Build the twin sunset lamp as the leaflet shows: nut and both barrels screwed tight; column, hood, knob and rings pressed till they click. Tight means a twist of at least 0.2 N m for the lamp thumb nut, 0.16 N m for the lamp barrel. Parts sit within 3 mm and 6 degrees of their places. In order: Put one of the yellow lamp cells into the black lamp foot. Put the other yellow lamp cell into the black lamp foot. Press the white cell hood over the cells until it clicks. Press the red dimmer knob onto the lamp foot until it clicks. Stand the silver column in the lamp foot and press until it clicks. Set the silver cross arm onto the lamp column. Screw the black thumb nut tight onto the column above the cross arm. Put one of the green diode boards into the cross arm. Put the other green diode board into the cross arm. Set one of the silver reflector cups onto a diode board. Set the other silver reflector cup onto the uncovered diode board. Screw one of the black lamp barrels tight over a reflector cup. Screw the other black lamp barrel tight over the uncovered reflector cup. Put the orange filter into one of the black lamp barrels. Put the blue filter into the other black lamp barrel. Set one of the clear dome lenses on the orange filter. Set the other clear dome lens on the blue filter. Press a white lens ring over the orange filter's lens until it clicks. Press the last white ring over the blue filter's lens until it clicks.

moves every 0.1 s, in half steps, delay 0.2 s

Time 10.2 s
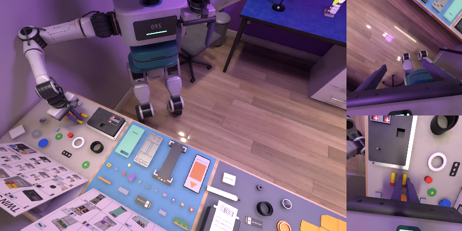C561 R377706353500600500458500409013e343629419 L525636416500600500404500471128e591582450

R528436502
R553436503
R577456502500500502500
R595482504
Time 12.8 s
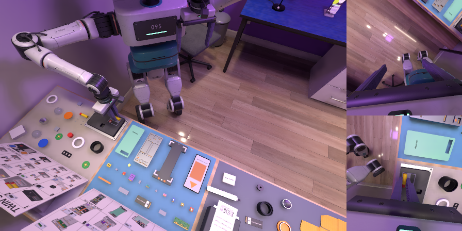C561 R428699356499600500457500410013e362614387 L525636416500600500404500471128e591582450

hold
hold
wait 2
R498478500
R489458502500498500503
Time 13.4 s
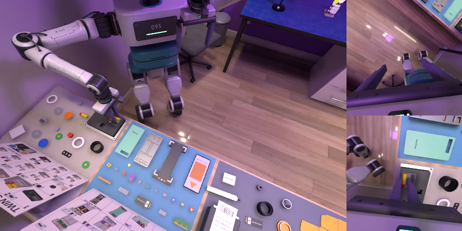C561 R428699356500600500457500410017e362614387 L525636417500600500404500471128e591582450

R462456506
R430468510500500500505
R411484514
R403496516
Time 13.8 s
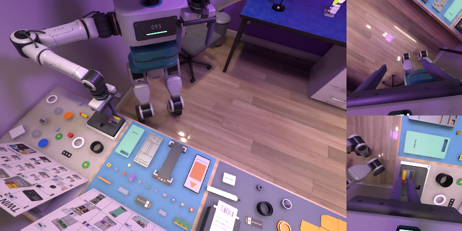C561 R422692356500600499458499409022e355615395 L525636416500600500404500471128e591582450

R401500516
R401500514502500500505
R401504514
R405510515
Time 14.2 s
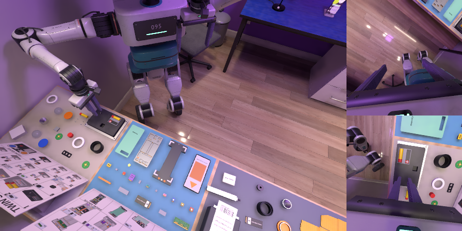C561 R401690359501600499457500410027e345625413 L525636417500600500404500471128e591582450

R426528511
R451546508e495524536
R475544503
R492532500
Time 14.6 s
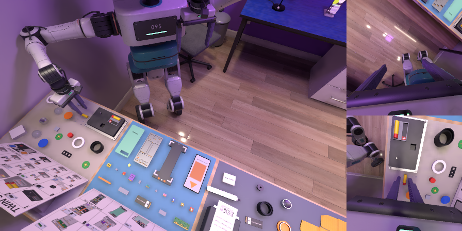C561 R383695362501600500457501410027e341633425 L525635417500600500404500471128e591582450

R498518500
hold
hold
hold
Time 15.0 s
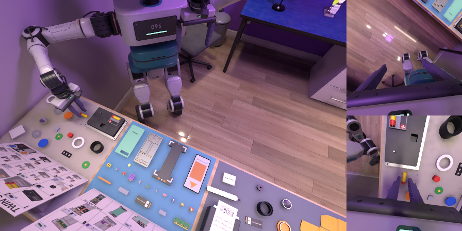C561 R381701362500600500457500410027e341633426 L525636417500600500404500471128e591582450

hold
R502512500
R502522502
R500524502
R500518500
R500512500
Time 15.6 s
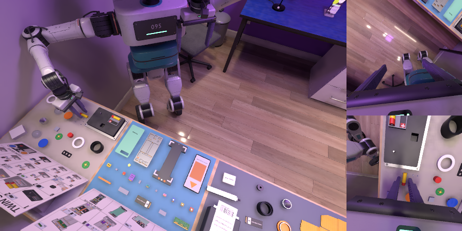C561 R381704362500600500457500410027e341633426 L525636416500600500404500471128e591582450

hold
hold
R500500500498500500482
hold
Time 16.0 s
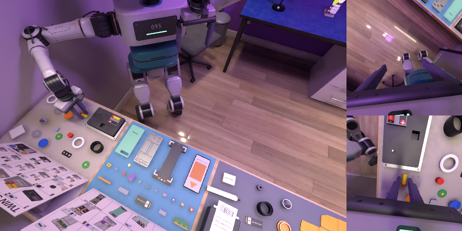C561 R381706362500600500457500410027e341633425 L525636417500600500404500471128e591582450

hold
hold
hold
hold
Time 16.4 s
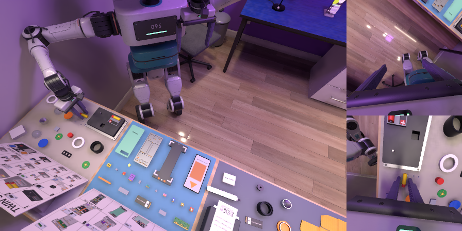C561 R381706362500600499457500410014e341633426 L525636416500600500404500471128e591582450

hold
R500500500502500500495
hold
hold
hold
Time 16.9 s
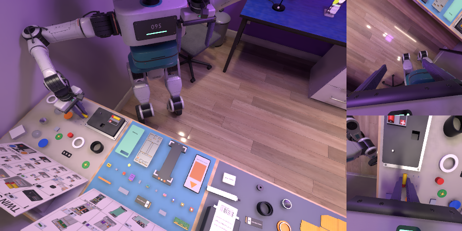C561 R381706362500600500457500410014e341633425 L525636416500600500404500471128e591582450

R500480500
R504456499
R522440494
R541436488
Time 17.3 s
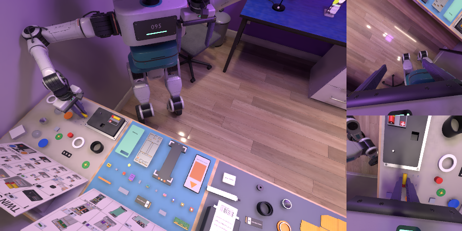C561 R382701362500600500457500410013e341633426 L525636416500600500404500471128e591582450

R564454479500500502500
R583478473
R592494472
R594500471
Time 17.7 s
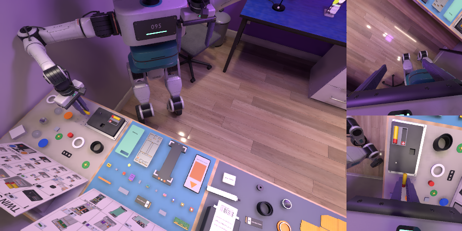C561 R395691358499600500457499410013e344626413 L525636417500600500404500471128e591582450

R592502470e546458420
R590502472e553458423
R581504474e550468435
R566506479e543480450
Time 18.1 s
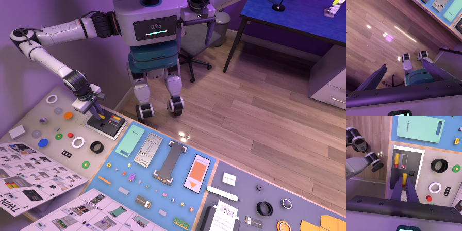C561 R417692352499600500457500410013e355616395 L525636416500600500404500471128e591581450

R541514488e527490471
R518518494
R505514497
hold
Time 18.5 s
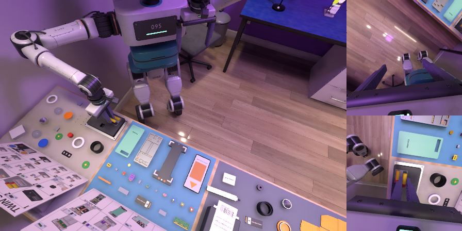C561 R425694349499600500457499410013e362613387 L525636416500600500404500471128e591582450

hold
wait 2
R500508502500502500500
R500518502
R500520500500502500500
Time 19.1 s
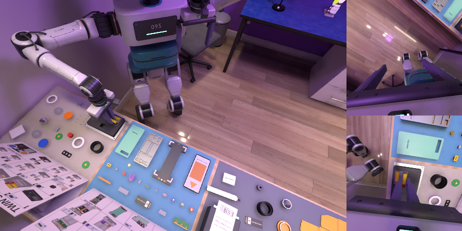C561 R425696349499600500457499410013e362613387 L525636417500600500404500471128e591582450

R500516498
R500510500
R500504500500500500510
R500500500500500500504
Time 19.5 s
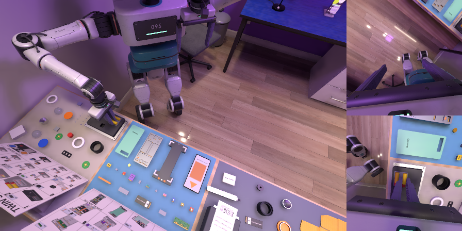C561 R425699349499600500456500410013e362615386 L525636416500600500404500471128e591582450

hold
hold
hold
hold
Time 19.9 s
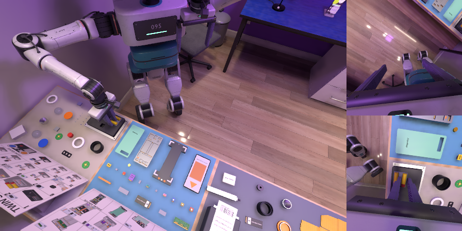C561 R425699349499600500456499410021e362615386 L525636416500600500404500471128e591582450

hold
E491504
E468516
E439531
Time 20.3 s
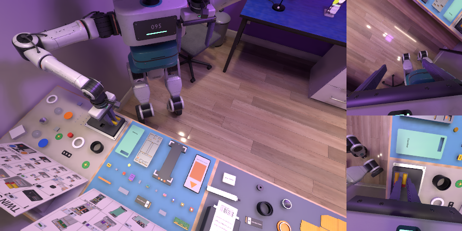C561 R425699349499600500456500410017e362615386 L525636416500600500404500471128e591582450

E420541
E422540
E446527
hold
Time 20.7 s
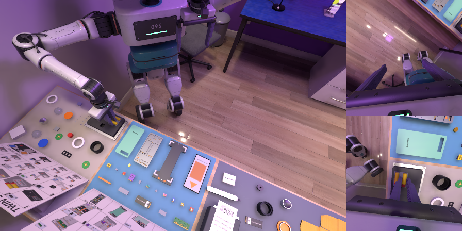C561 R425699349499600500456500410017e362615386 L525636416500600500404500471128e591582450

hold
hold
hold
hold
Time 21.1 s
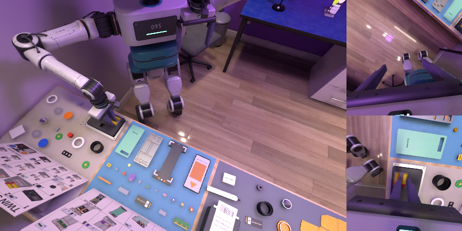C561 R425699349499600500456500410017e362615386 L525636417500600500404500471128e591582450

hold
R500482500
R500462500500500500507
R500452502
R500450502500500500510
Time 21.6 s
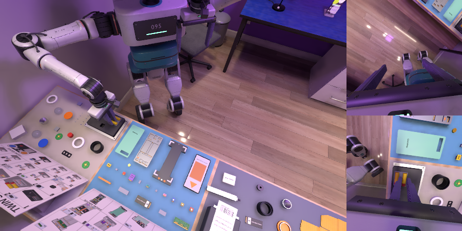C561 R425695349500600500456499410017e362614387 L525636416500600500404500471128e591582450

R500458500
R500470500
R500486498
R500496498
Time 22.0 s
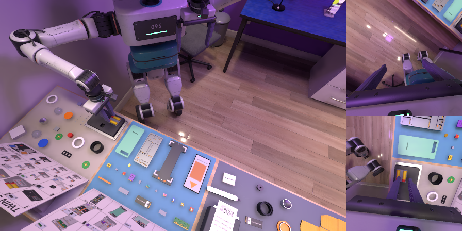C561 R425686349500600499456499410027e361612388 L525636417500600500404500471128e591582450

hold
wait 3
B503500500
B511500500
B524500500
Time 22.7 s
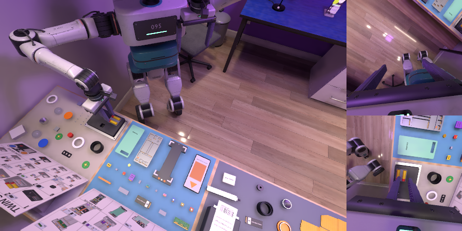C561 R425686349500600499456499410027e361612388 L525635416500600500404500471128e591582450

R500502498 B536500500
B547500500
B555500500
B560500500
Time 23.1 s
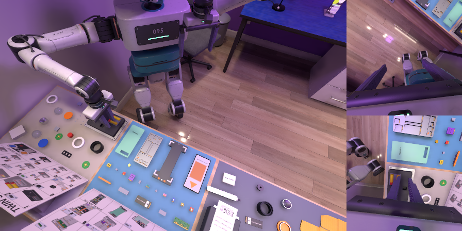C561 R429686336500600499456499410027e365612374 L529635403500600500404500471128e595582436

B563500500
B563500501
B561500501
B556500500
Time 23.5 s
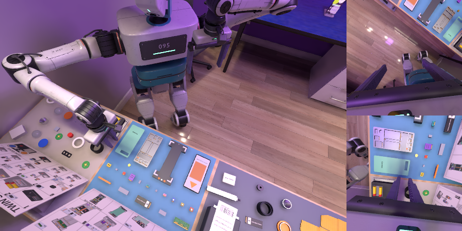C561 R439686306500600500456499410027e374612348 L538636373500600500404500470128e603582410

B549500500
B540500500
B530500500
B518500500
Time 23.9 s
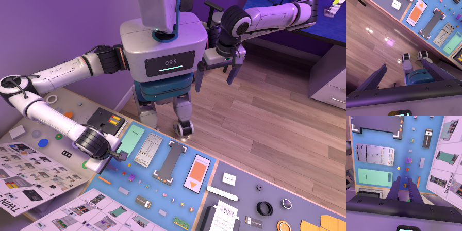C561 R444686288499600500456500410027e380612327 L544636355500600500404500470128e610582389

B506500498
B500500488
B499500471
L498500498 B500500454
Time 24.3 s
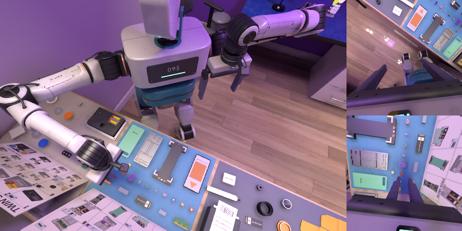C561 R443686285499600500454499411027e381612324 L544635350500600500404500473128e611582383

R498502498 B500500443
B500500438
R499500503 B500500439
B501500446
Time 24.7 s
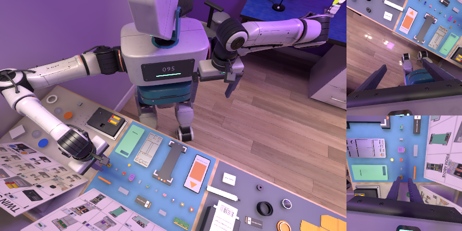C561 R425686294500600500441499419027e369612343 L535636342500600500401500488128e606582364

B501500459
B500500475
R502498499
R504498498 L503500501
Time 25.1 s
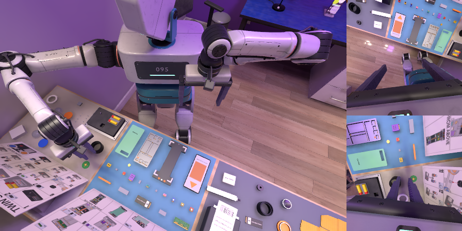C561 R411686304500600500431500428027e362612360 L526636337500600500400500501128e599582349

hold
hold
hold
R477496508500500500511
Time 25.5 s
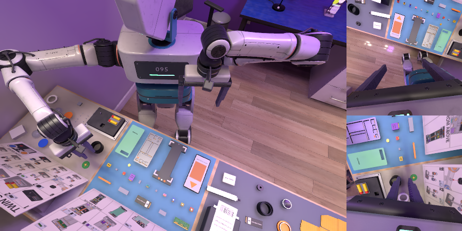C561 R411686303499600500431499428027e362612359 L527636337500600500400500501128e600582349

R449492516500500500532
R425488522500502500500
R409488528500502500540
R401488530500502500540
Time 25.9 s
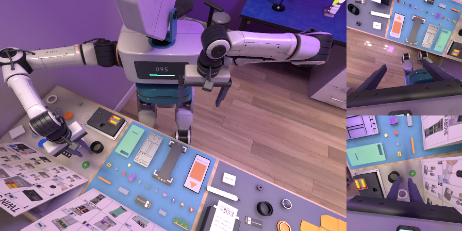C561 R399684307500600500430499428027e358615367 L527636337500600500400500501128e600582349

R397488532500504500540
R394490531501504502540
R395492533501504502532
R396496531
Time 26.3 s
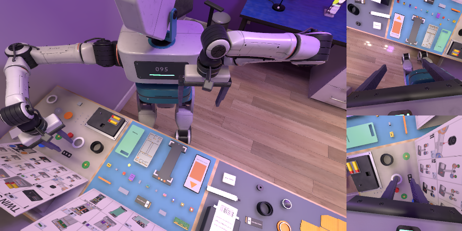C561 R379682313500600499429500430066e354622383 L527636337500600500400500501128e600582349

R396500531501502502500
R394508531501504502500
R395514533501504502500
R397520532501504502500e502520521
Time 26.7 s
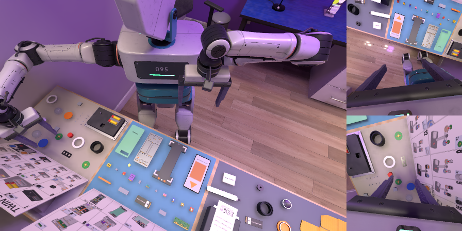C561 R353682320501600499427500432076e353628394 L527636337500600500400500501128e600582349

R398522530e503518514
R398526530501502502500
R398528530501504502500
R398532530
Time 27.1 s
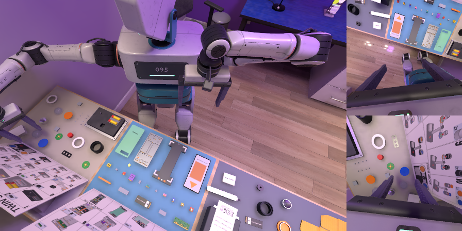C561 R334686326501600500426501433076e354631397 L527635337500600500400500501128e600582349

R401530528499502503500
R411534525499502503500
R428536518499502503500
R457536509
